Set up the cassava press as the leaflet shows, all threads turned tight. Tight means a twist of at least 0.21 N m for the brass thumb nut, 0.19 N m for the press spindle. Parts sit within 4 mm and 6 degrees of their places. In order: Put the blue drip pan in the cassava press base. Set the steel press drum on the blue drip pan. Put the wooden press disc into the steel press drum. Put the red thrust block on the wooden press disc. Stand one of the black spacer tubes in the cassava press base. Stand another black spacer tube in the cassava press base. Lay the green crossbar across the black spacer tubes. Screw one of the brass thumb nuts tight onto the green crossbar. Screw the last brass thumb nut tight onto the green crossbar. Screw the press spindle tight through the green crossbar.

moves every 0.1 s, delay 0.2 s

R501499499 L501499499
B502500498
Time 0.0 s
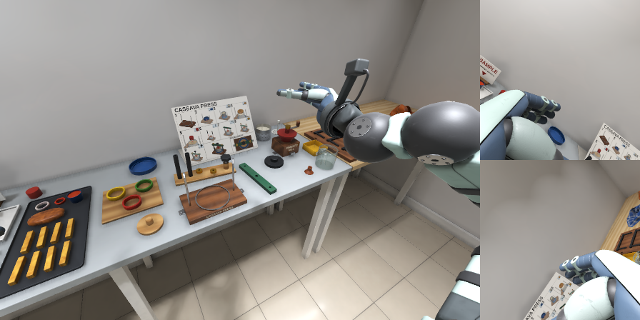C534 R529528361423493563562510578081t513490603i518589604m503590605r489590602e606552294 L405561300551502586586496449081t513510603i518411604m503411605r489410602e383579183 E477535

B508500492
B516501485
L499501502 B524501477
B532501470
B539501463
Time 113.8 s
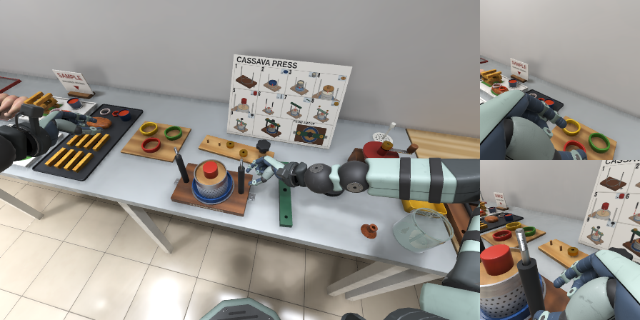C550 R511621339422562490487500599021t512516604i513562605m505537562r491534555e609562290 L412582346562557554566500425020t513483605i513438606m506464562r492466555e376560236 E495550

hold
hold
hold
Rt500497501i500504501m500500504r500500501
Rt500489502i501511502m499501517r500499511
Rt500480500i503519500m498519535r499509533
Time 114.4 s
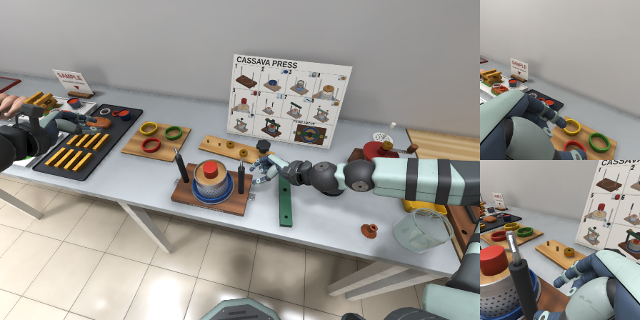C550 R512621339422562490487500599021t512516604i513562605m505537562r491534555e610562290 L412582346562557554566500425020t513483605i513438606m506464562r492466555e376560236 E495550

Rt500478498i503519498m497546537r498540544
Ri504515497m499545523r498554533
Rt500492498m500532507r499540513
Rm501516500r500522500
Rr500510498
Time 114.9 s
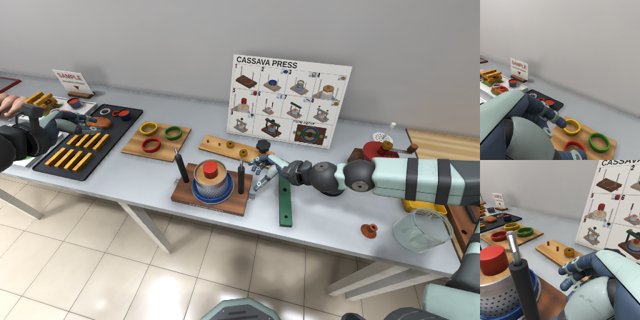C550 R512621340422562490487500599079t512492604i517587605m503579605r489576604e610562290 L412582346562557554566500425020t513483605i513438606m506464562r492466555e376560236 E495550

hold
Rm500501500r500502499
hold
hold
hold
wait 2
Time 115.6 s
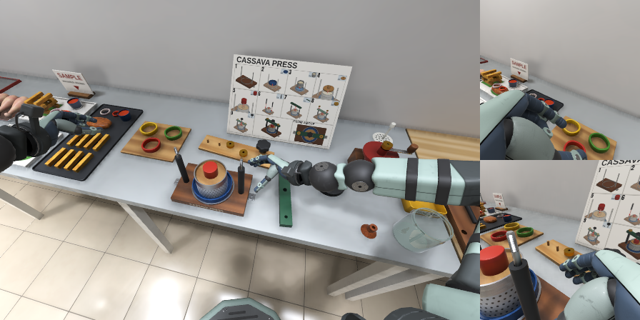C550 R512621339422562490487500599081t512490603i518589604m504590605r489590602e610562290 L412582346562557554566500425020t513483605i513438606m506464562r492466555e376560236 E495550

hold
R501499499501499500500t500502501i500499501r500499500
R503500499502496499500t500508501i500492501m500496500r500496500
R506501500504493497500t500511501i500488501m500492500r500493500
R509502500506490495500t500511501i500488500m500490500r500491500
R510503500507488493500i500495500m500490500r500490500
R511503500507487493500i500496500m500489500r500490500
R511503500507486493500t500502498i500496500m500495500r500495500
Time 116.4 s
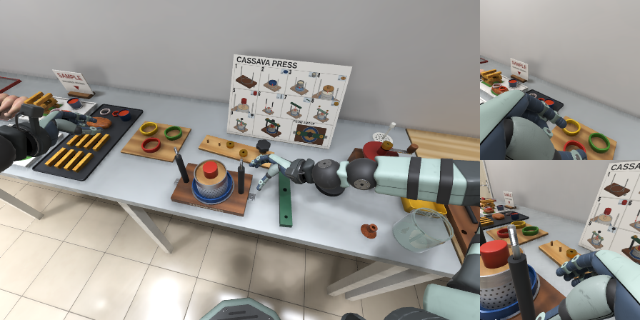C550 R515622340427567485475494597065t512501605i518576605m504581605r489581602e610561288 L412582346562557554566500425020t513483605i513438606m506464562r492466555e376560236 E495550

R511503500508486492500t500503498m500496500r500496500
R511503500508486492500t500498500i500497500m500498500r500498500
R511503499507486493500t500505501i500495500m500496500
R511503499507486493500t500499500i500499500m499500500
R511503500508487493500t501506500i500498500m500499500e497497502
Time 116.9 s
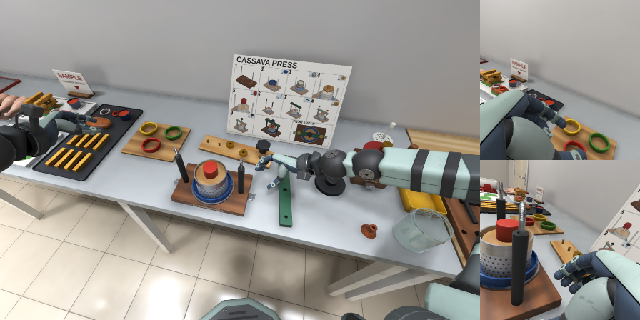C550 R521624340443579478449487585055t512504605i518571605m504572605r490572602e610558288 L412582346562557554566500425020t513483605i513438606m506464562r492466555e376560236 E495550

R511503500508487493500t501511499i500496500m500498500e497497502
R511503499508486493500t501515498i500493499m500496499e496495503
R510503499508486493500t500496499i500504500m500501500e495493504
R510503499508486492500e493492505
R511504499507486492500e493493505
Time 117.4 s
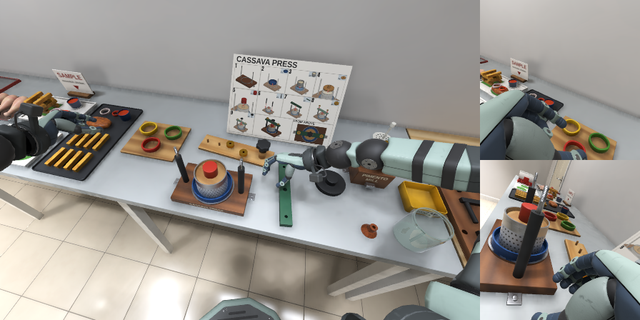C550 R527626340460589479427483567037t513517604i518564605m503569605r490572602e608555289 L412582346562557554566500425020t513483605i513438606m506464562r492466555e376560236 E495550

R511503499507486493500
R511503498508487493500
R511503499508486493500
R510504499507486492500
R510504498507487492500
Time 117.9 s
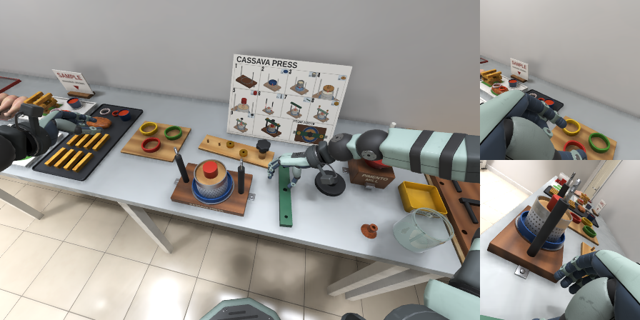C550 R534629340478596485411487543052t513507604i518572605m503571605r490572602e605551291 L412582346562557554566500425020t513483605i513438606m506464562r492466555e376560236 E495550

R511503498508486493500
R511503499508487493500
R510503499507488493500
R508503498505490495500
R505502499504493497500
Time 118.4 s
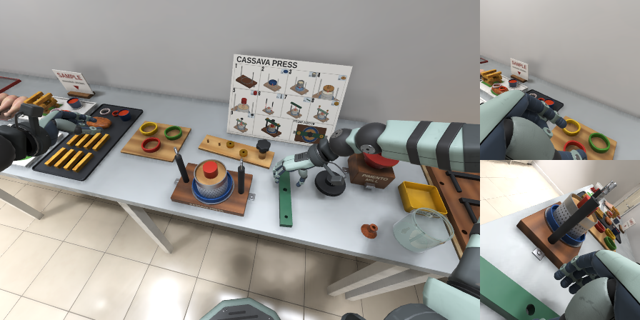C550 R540631341495600496402496517052t513507604i518572605m503571605r490572602e601546292 L412582346562557554566500425020t513483605i513438606m506464562r492466555e376560236 E495550

R503501499502497498500
hold
hold
hold
hold
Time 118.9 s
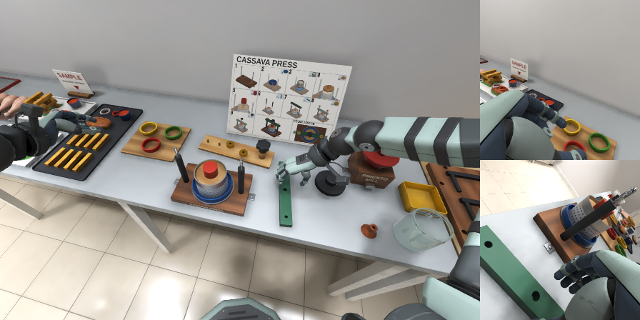C550 R542632341500600500400500509052t513507604i518572605m503571605r490572602e600545293 L412582346562557554566500425020t513483605i513438606m506464562r492466555e376560236 E495550

hold
R500500499
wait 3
R496509499
R492518499
R493520499
R495519500
R498517499
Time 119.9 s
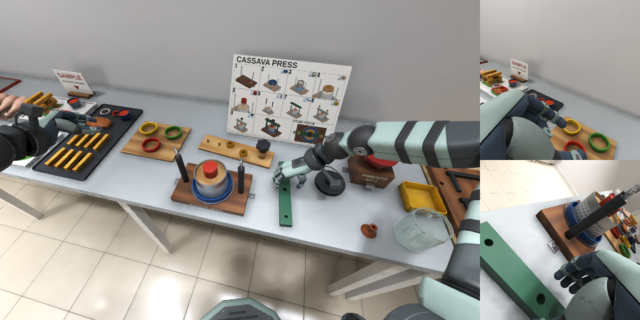C550 R539639341500600500400500509052t513507604i518572605m503571605r490572602e598548296 L412582346562557554566500425020t513483605i513438606m506464562r492466555e376560236 E495550

R500515498
R501509498
hold
hold
hold
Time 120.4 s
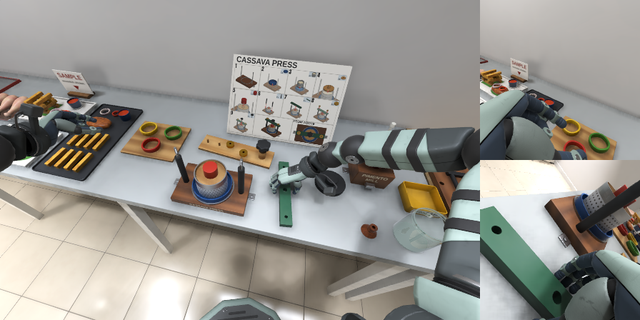C550 R538645341500600500400500509052t513507604i518572605m503571605r490572602e597551298 L412582346562557554566500425020t513483605i513438606m506464562r492466555e376560236 E495550

Rt500505500i500496500m500496500r500496500
Rt500507500i500495500m500495500r500495500
Ri500495500m500495500r500495500
Rt500505500i500495500m500495500r500495500
Rt500504500i500495500m500495500r500495500
Rt500504500i500495500m500495500r500495500
Ri500495500m500495500r500495500
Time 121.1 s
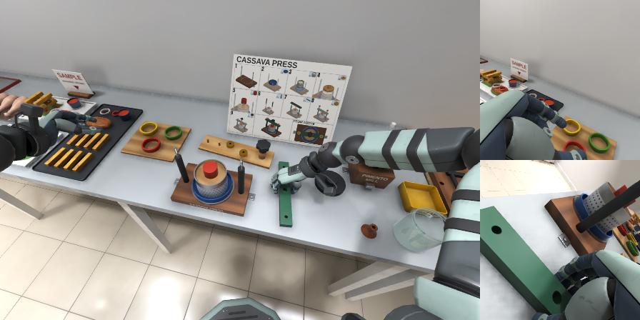C550 R538645341500600500400500509038t513514604i518565605m503565605r490565602e597551298 L412582346562557554566500425020t513483605i513438606m506464562r492466555e376560236 E495550

Rt500498500i500495500m500499500r500495500
Rt500506499i500497499m500498499r500499500
Rt501515497i500494498m500497498r500499500
Rt501522495i500491498m500495498r500498499
Rt501520496
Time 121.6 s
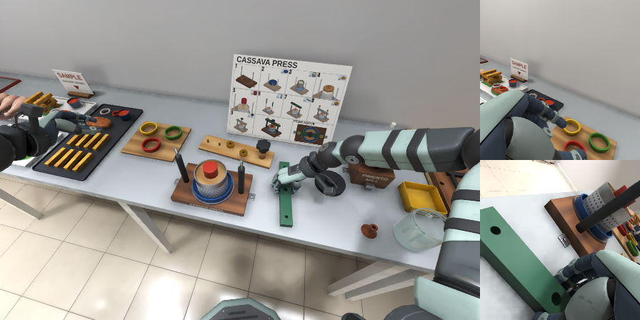C550 R538645341500600500400500509032t513516604i518560605m503561605r489561602e597551298 L412582346562557554566500425020t513483605i513438606m506464562r492466555e376560236 E495550

Ri499490498m500494499
Ri499489498
Rt501519495
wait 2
R500489499500501500500
R500477499500502500500
R496464498501507500500e508484487
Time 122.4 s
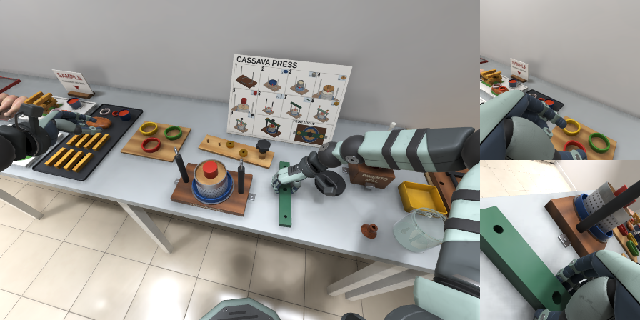C550 R538644341500600499400500509031t513517604i517561606m503561605r489561602e597551297 L412582346562557554566500425020t513483605i513438606m506464562r492466555e376560236 E495550

R493456496501513500500e510482483
R490452495500516500500
R486451495500517500500
R483451497500517500500
R481453498500517500500
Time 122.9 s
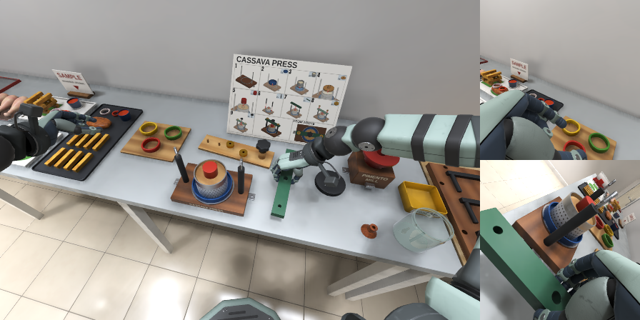C550 R534621339500600500405500532031t513517604i517561606m503561605r489561602e601540288 L412582346562557554566500425020t513483605i513438606m506464562r492466555e376560236 E495550

R477454500500517500500
R474456501500517500500
R470460504500517500500e474477501
R466466506500517500500
R460473510500517500500t499519495i500489497
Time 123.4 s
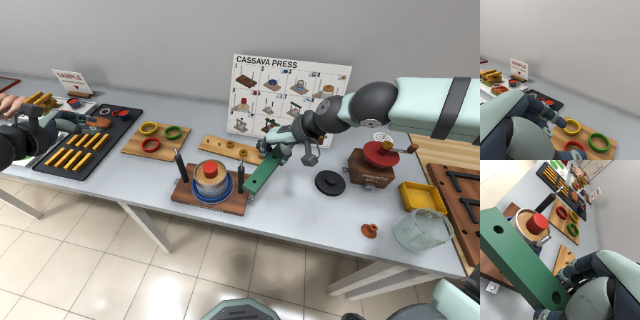C550 R520598340500600500420500561031t513517604i517561606m503561605r489561602e593526285 L412582346562557554566500425020t513483605i513438606m506464562r492466555e376560236 E495550

R457480511500517500500
R456486511501517500500
R459491510501516500500 L501499498
R468494508500512500500
R480496505500508500500
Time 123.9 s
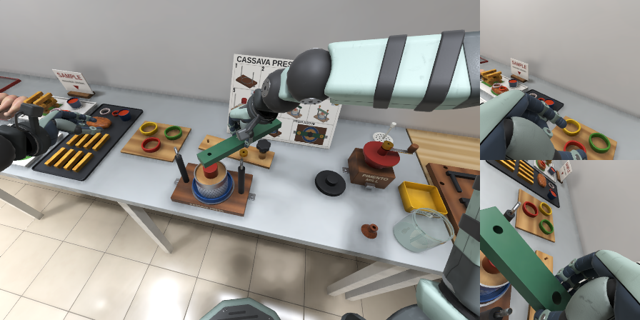C550 R495588346500600500445500584031t513517604i517561605m503561605r489561602e568517289 L412582346562557554566500425020t513483605i513438606m506464562r492466555e377560236 E495550

R491498502500505501500
hold
R502498499501500500500
hold
B500501500
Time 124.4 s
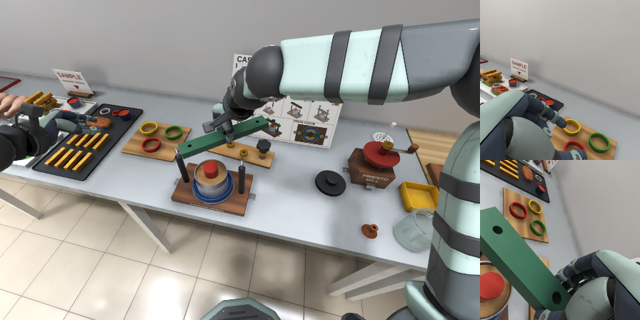C550 R491588347500600500450500587031t513517604i517561605m503561605r489561602e560517290 L412582346562557554566500425020t513483605i513438606m506464562r492466555e376560236 E495550

B501504496
B501510490
R501498499 B502518482
B503526475
B504532469
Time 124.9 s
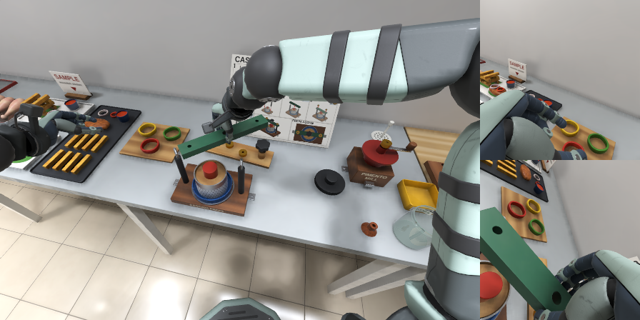C550 R491588347500600500450500587031t513517604i517561605m503561605r489561602e558517290 L412582346561557554566500425020t513483605i513438606m506464562r492466555e375560236 E495550

B505538463
B507544457
B508549452
B508552449
B508555446
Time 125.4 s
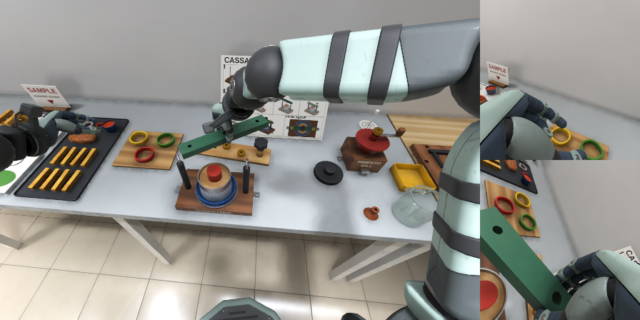C550 R491588347500600500450500587031t513517604i517561605m503561605r489561602e559517290 L412582346561557554566500425020t513483605i513438606m506464562r492466555e376560237 E495550

B509557443
B510560441
B510560441
B510560440
B509559441
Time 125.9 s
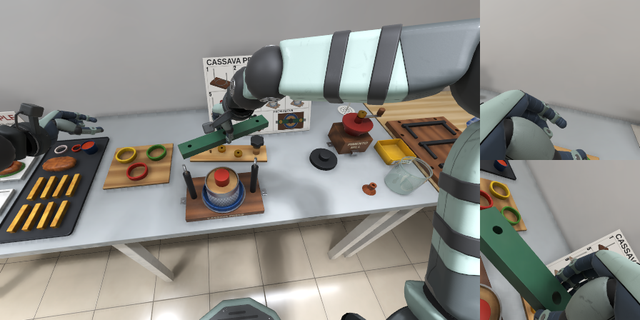C550 R491588347500600500450500587031t513517604i517561605m503561605r489561602e560517290 L412582346562557554566500425020t513483605i513438606m506464562r492466555e377560237 E495550

B509556445
B508553448
B507549452
B506545456
B506539462
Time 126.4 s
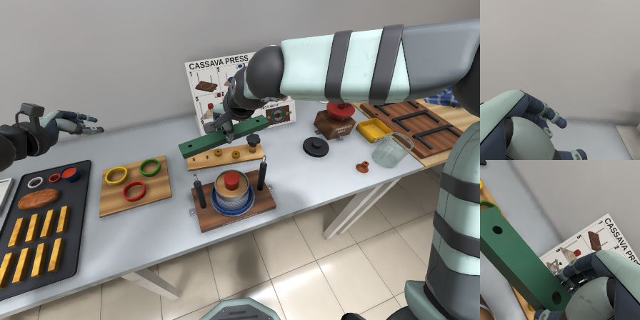C550 R492588347500600500450500587031t513517604i517561605m503561605r489561602e561517290 L412582346562557554566500425020t513483605i513438606m506464562r492466555e377560237 E495550

B505533467
B504526474
B502519481
B501512488
hold
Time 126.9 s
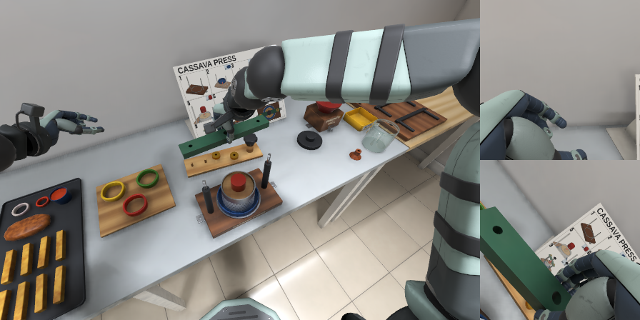C550 R492588347500600500450500587031t513517604i517561605m503561605r489561602e562517289 L413582346562557554566500425020t513483605i513438606m506464562r492466555e378560236 E495550

hold
hold
hold
L499500499500499500500
hold
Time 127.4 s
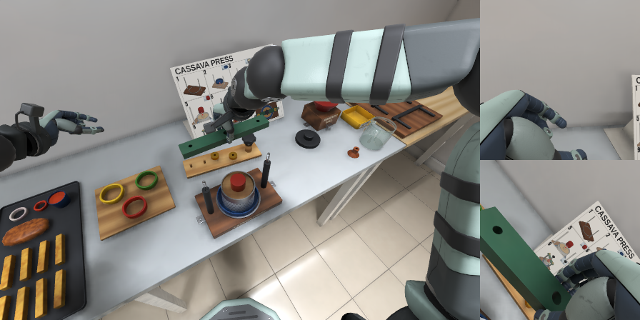C550 R491588347500600500450500587031t513517604i517561605m503561605r489561602e560517290 L412582346561557554566500425020t513483605i513438606m506464562r492466555e376560236 E495550

hold
hold
hold
hold
R506501491
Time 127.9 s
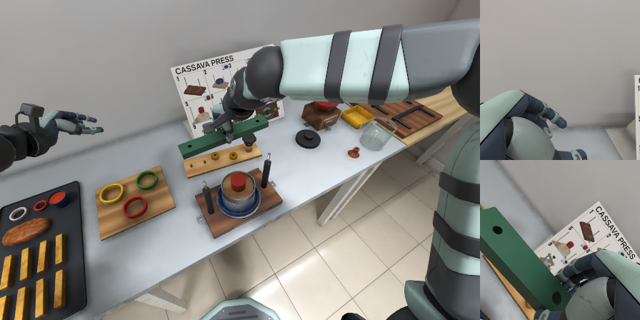C550 R491588347500600500450500587031t513517604i517561605m503561605r489561602e560517290 L412582346561557555567500426020t513483605i513438606m506464562r492466555e377560236 E495550

R512505483
R517508478
R520509476500501500500
R517508479
R513506484
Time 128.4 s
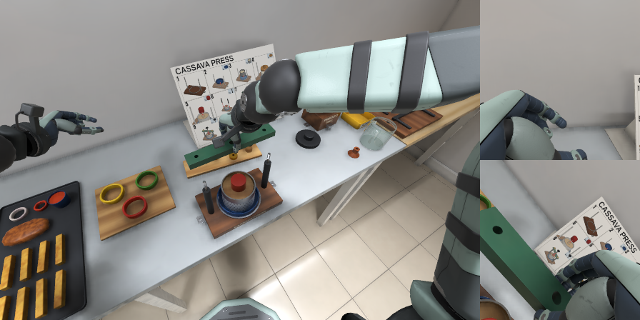C550 R498592339500600500450500587031t513517604i517561605m503561605r489561602e567515287 L412582346561557555567500426020t513483605i513438606m506464562r492466555e377560236 E495550

R507502492
hold
hold
hold
hold
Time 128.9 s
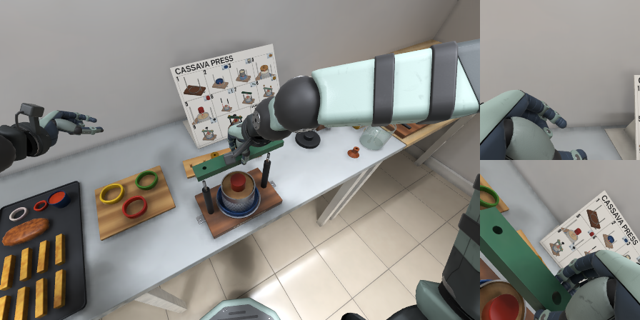C550 R501594335500600500451500587031t513517604i517561605m503561605r489561602e570515286 L412582346561557555567500426020t513483605i513438606m506464562r492466555e377560236 E495550

hold
R502498498
hold
R502497499
hold
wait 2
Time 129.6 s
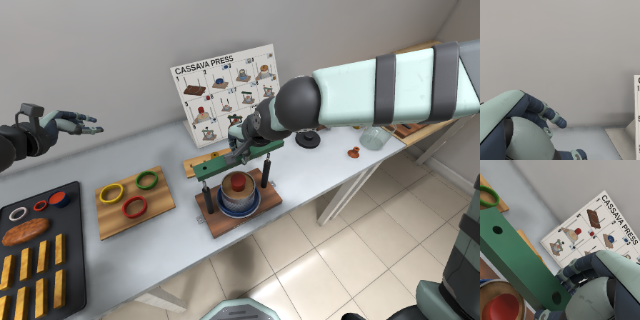C550 R501594335500600500451500587031t513517604i517561605m503561605r489561602e570515286 L412582346561557555567500426020t513483605i513438606m506464562r492466555e377560236 E495550

R498501492500499502500
R496503486499498503500
R497502489
hold
R501498498
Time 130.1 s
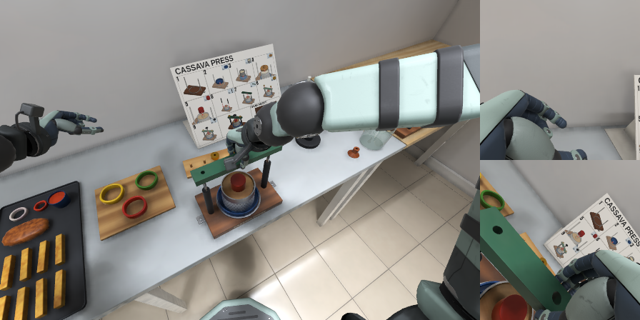C550 R500595332498600499449500586031t513517604i517561605m503561605r489561602e571515286 L412582346561557555567500426020t513483605i513438606m506464562r492466555e377560236 E495550

hold
R502499499
R502502499
R501506499
R500505500
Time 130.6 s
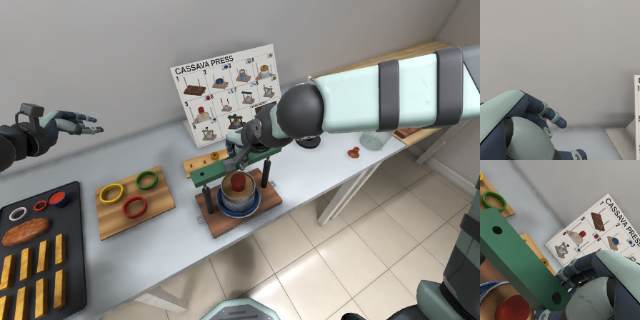C550 R500596332498600499449500586031t513517604i517561605m503561605r489561602e571515286 L412582346561557555567500426020t513483605i513438606m506464562r492466555e377560236 E495550

R500503501
R501501500
R502500497
R503499496
R503498496
